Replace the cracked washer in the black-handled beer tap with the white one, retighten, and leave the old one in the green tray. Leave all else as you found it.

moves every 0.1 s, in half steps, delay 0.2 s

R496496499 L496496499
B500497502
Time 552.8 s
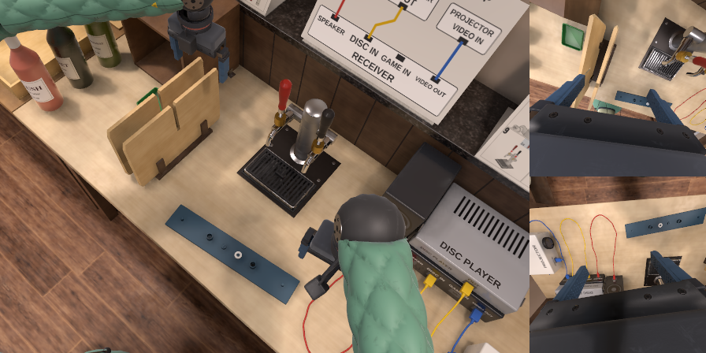C562 R543677295500600500414500550110e539615167 L476683410500600500586500450110e352644385

B501489509
B502478518
B503468527
B504459534
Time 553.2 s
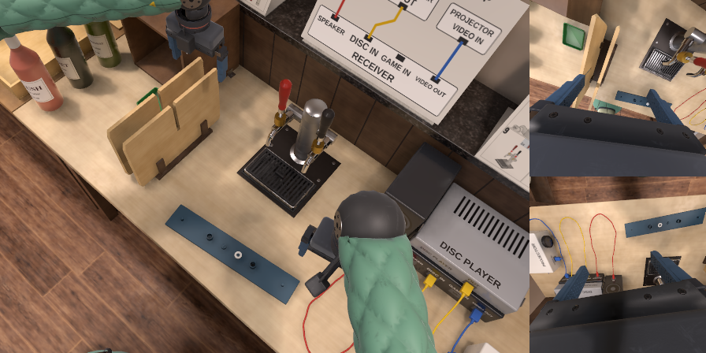C562 R544676297500600500412500548110e544616170 L474682411500600500588500452110e353644382

B505453539
B505449542
B505449542
B505450541
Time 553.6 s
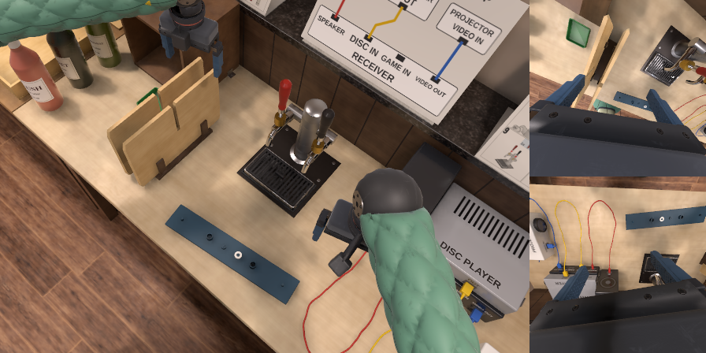C562 R552677307500600500408500539110e565616180 L472683413500600500592500461110e352644372

B504455537
L494498499 B503462531
B503471524
B502483514
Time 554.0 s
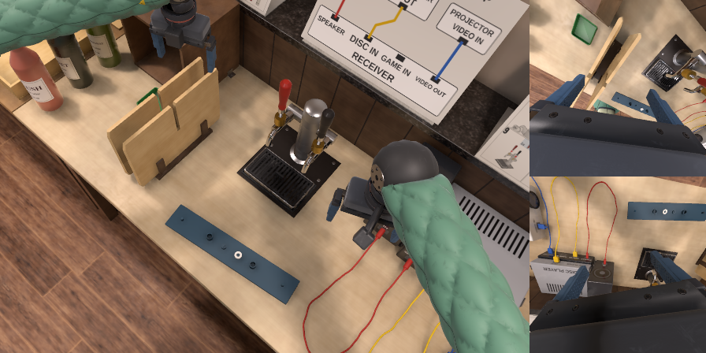C562 R558677318500600500404500529110e585615194 L467683415500600500596500471110e352644361

hold
hold
hold
hold
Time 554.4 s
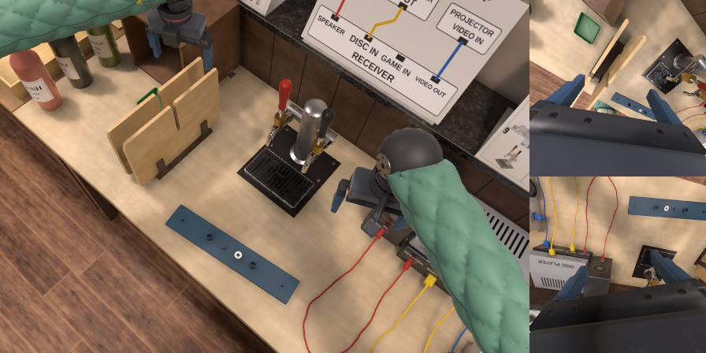C562 R560677321500600500404500526110e589615197 L466683415500600500596500474110e352644358

hold
hold
hold
hold
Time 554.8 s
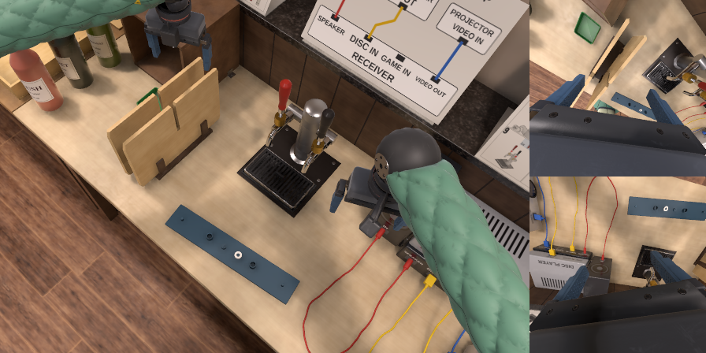C562 R560677321500600500404500526110e589615197 L466683415500600500596500474110e353644358

hold
hold
R493494521500522500460
R491492547500548500460
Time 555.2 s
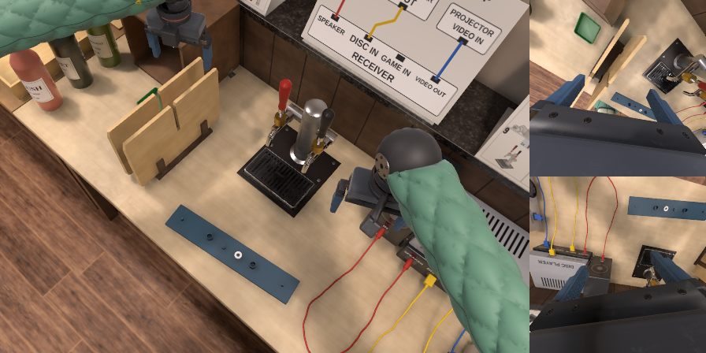C562 R559677321500600500404500526110e589615197 L465683415500600500596500474110e352644358

R483486576500574500460e457450590
R480484592500590498473e474476607
R480486598500598500500e496510616
R482488600500602500500e502524620
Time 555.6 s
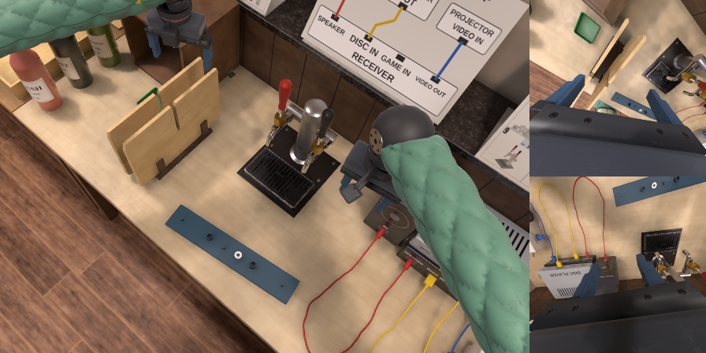C562 R557675332500600500420500560056e583608205 L465683415500600500596500474110e352644358

R482490599502602500500e503532620
R480490598502602499500e499536621
R478492598502602499500e495538620
R477496601502604500500e487538622
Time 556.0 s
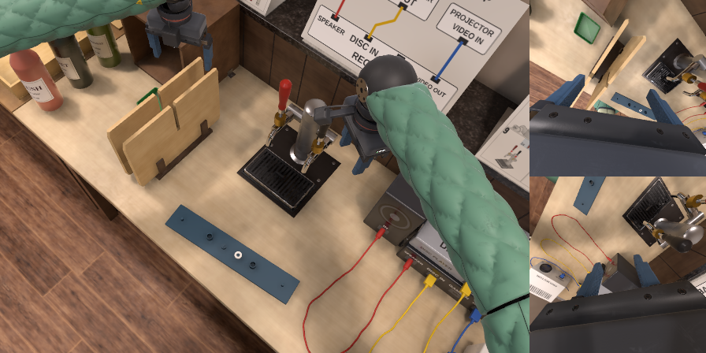C562 R554673355500600499487501599055e583612231 L466683415500600500596500474110e353643358

R478496600502602500500e477532620
R480498590500592500500e462514606
R484496572500576498500e460508589
R489494547502552499500e479520567
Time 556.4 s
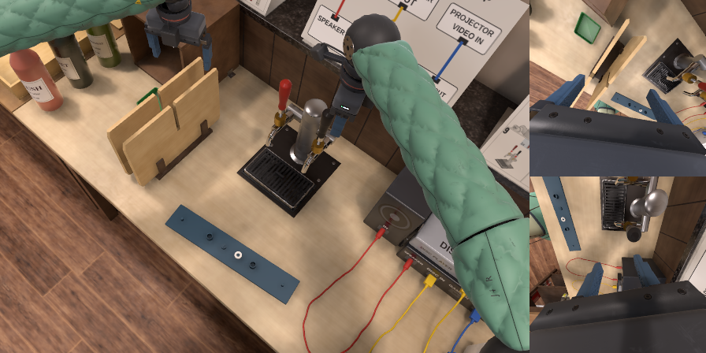C562 R550673374500600500548501588055e581616247 L465683415500600500596500474110e352644358

R492496523502528499500e494526548
hold
hold
hold
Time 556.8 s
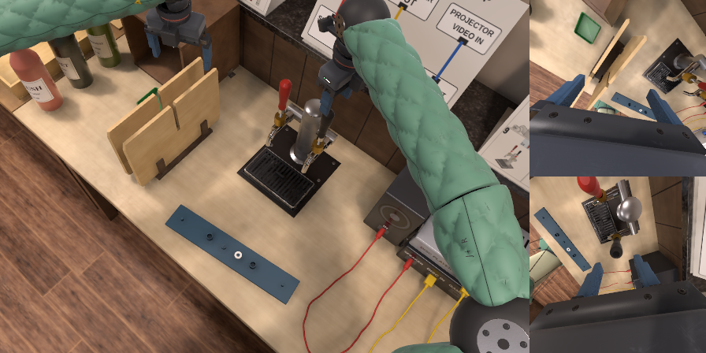C562 R549673383500600500573500568055e577618257 L466683415500600500596500474110e352643358

R496496499500500500500
hold
R496508499500500500488
R492528498
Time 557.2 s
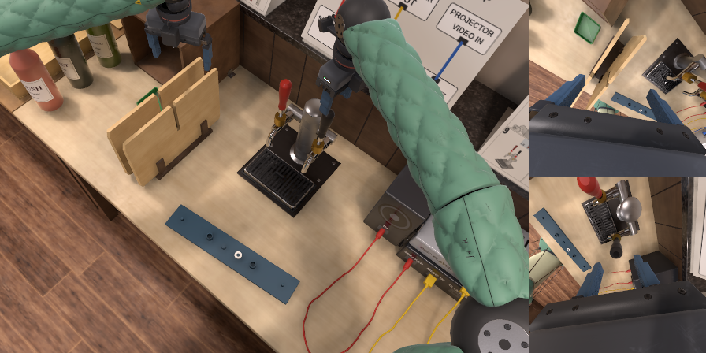C562 R548673383500600500573500568055e577618258 L465683415500600500596500474110e352643358

R490554500
R492572500
R496574499
R497564497
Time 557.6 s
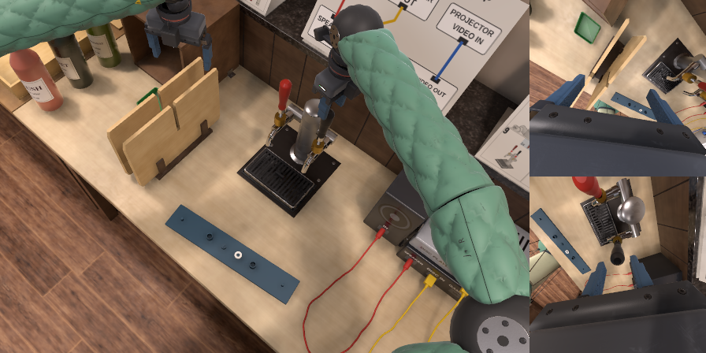C562 R547681383500600500573500568043e577620258 L465683415500600500596500474110e352643358

R497544497
R495532497e504528526
R496518499
R498508500
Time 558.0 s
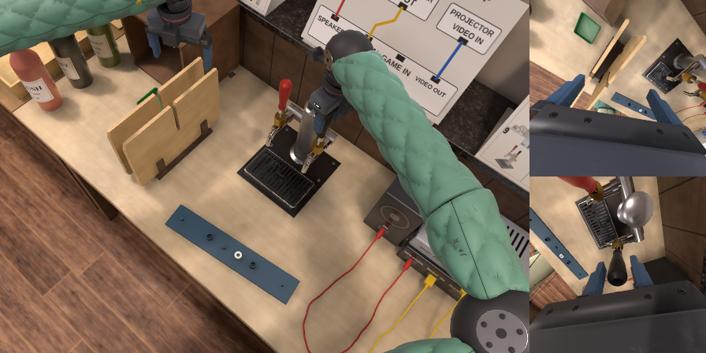C562 R547694383500600500573500568043e580624260 L465683415500600500596500474110e352643358

R498498500
R497496497
hold
hold
hold
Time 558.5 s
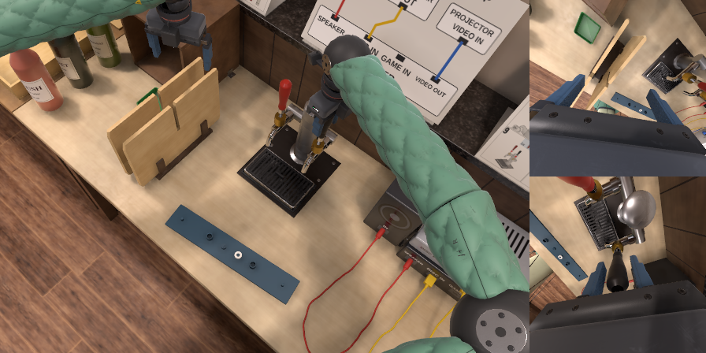C562 R547696383500600500573500568043e580625260 L465683415500600500596500474110e352643358

R497494497
R495492497
hold
hold
hold
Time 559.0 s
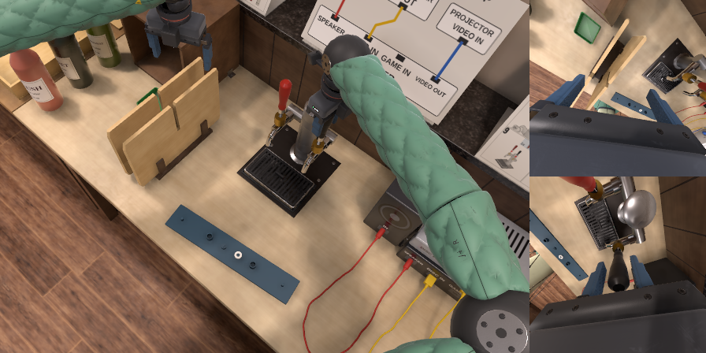C562 R547696383500600500573500568043e580625260 L465683415500600500596500474110e352643358

R499498498500500500460
R500498498500500500460
R500498498500500500460
R499496498500492500471
R497496497500454500500
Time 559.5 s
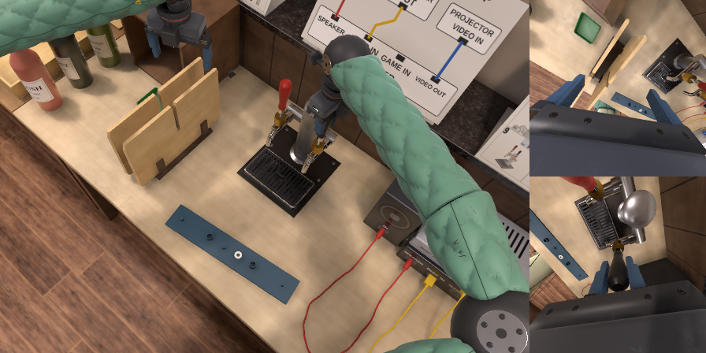C562 R548696383500600500573500568027e580625260 L465683415500600500596500474110e352643358

R497496497500412500500
R497496497500386500500e517546525
R497496497500380500500
R497496497500382500500
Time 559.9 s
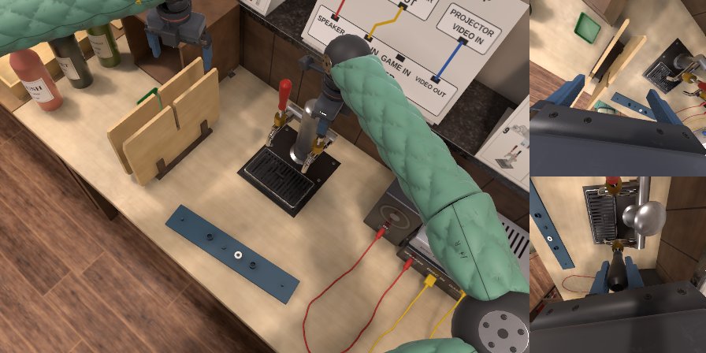C562 R548696383500600500530500595026e583629260 L465683415500600500596500474110e352643358

R495496497500384502500e511542523
R495496497500382500500
R495496497500380502500
R497496497500382502500e508540525
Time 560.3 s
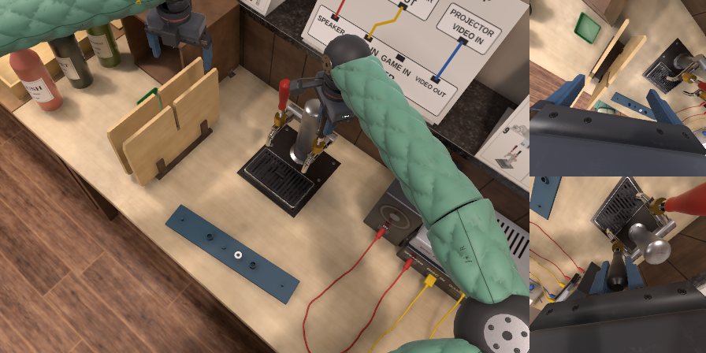C562 R548696383500600500459500591026e586634261 L465683415500600500596500474110e352643358

R497496497500382500500
R497496497500380500500e506538524
R495496497500380500500
R497496497500384500500e504536524
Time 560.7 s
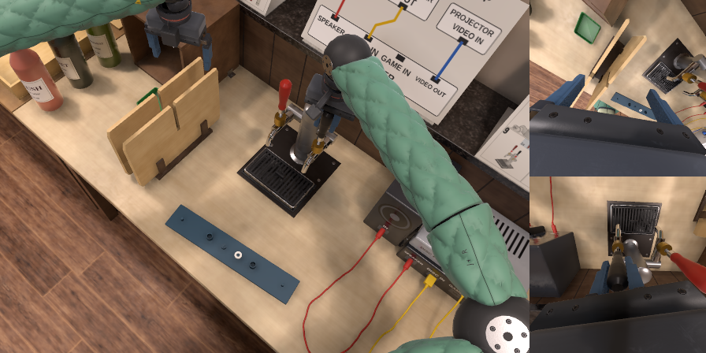C562 R547696383500600500402500520026e589642262 L465683415500600500596500474110e352643358

R497496497500380500500
R497496495500380502500
R497496495500382500500e501530523
R497496495500380500500
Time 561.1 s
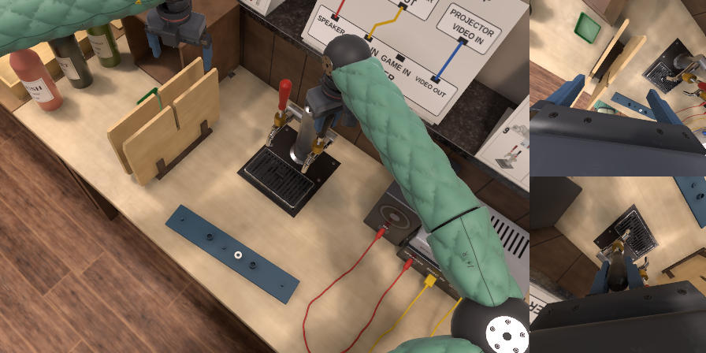C562 R547696383500600500419500441026e591646263 L465683415500600500596500474110e352643358

R497496497498380500500e500534525
R497496497500382500500
R497496497500384500500
R497496497500386500500e496524524
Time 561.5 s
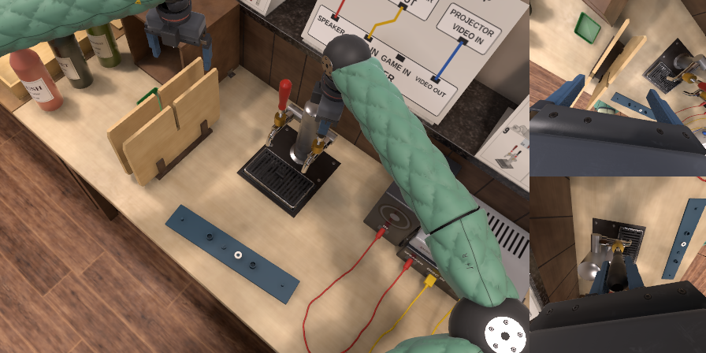C562 R547695383500600500490500400026e593651264 L465683415500600500596500474110e352643358

R497496497498390500500e491506518
R497496497498388500500
R497496497500384500500
R497496497500384500500
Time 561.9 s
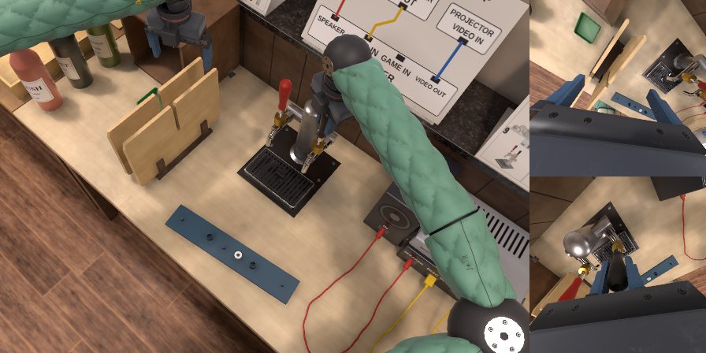C562 R547695383500600500556500417026e593653264 L466683415500600500596500474110e352643358

R497496497498384500500e497524522
R497496497498418500500
hold
R497496497500492500500
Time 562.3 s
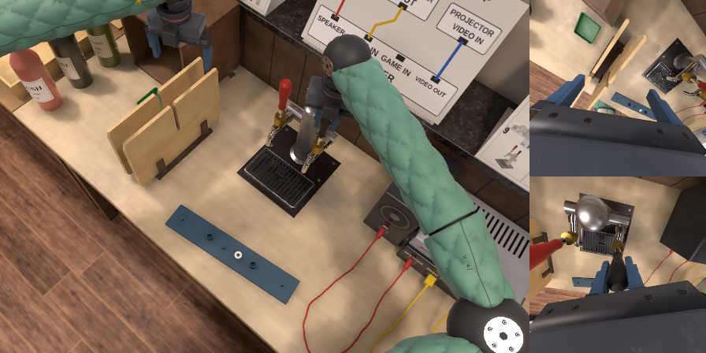C562 R547695383500600500598500482026e593654265 L465683415500600500596500474110e352643358

hold
R497496497500500500511
hold
hold
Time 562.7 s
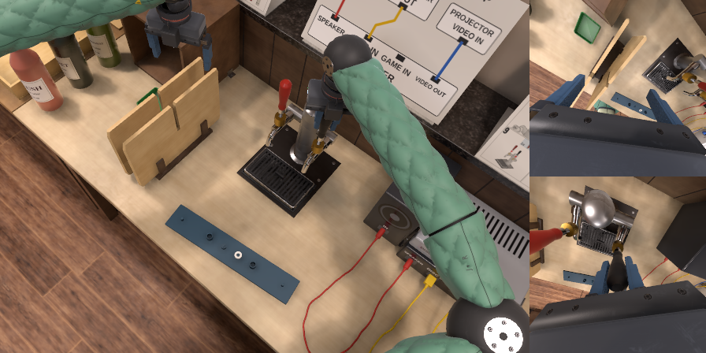C562 R547695383500600501600500490028e594655265 L465683415500600500596500474110e352643358

hold
R499496498498502500500
R499498498500538500500
R496496499500582500500e491496512
R496496499500612500500
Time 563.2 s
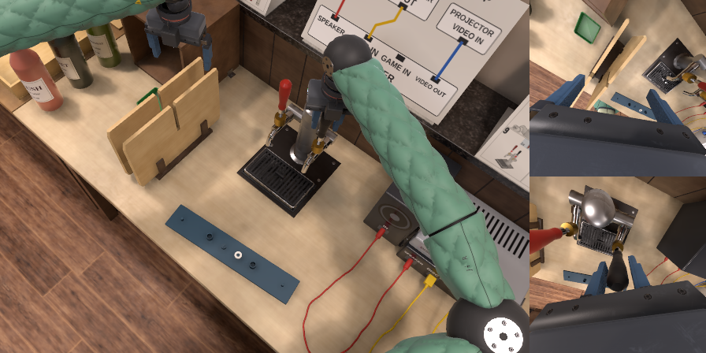C562 R547695383500600500599500488037e593654265 L465683415500600500596500474110e352643358

R497496497500618500500
R497496497500618500500e486486513
R497494497500616500500
R496496499500616500500e486488517
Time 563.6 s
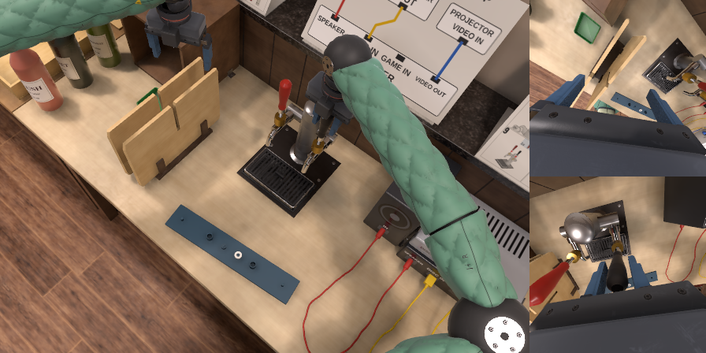C562 R548695383500600500563500422037e592650264 L465683415500600500596500474110e352643358

R498496500500618500500
R498498500500618500500e486488515
R499496498500618500500
R497496497500618500500e486488515
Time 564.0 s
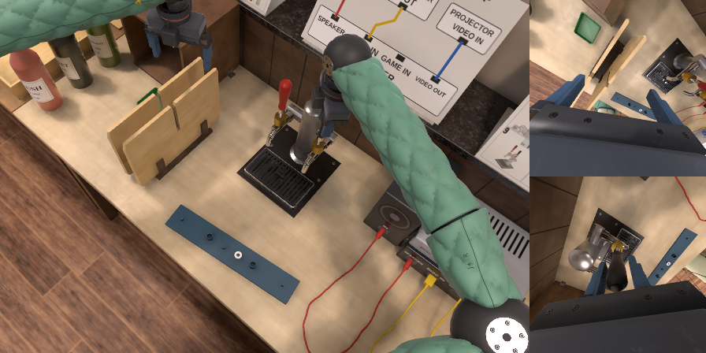C562 R547696383500600500485500401037e591646263 L465683415500600500596500474110e352643358

R497496497500620500500
R497496497500618500500
R497494497500620500500e479478518
R496494499500618500500
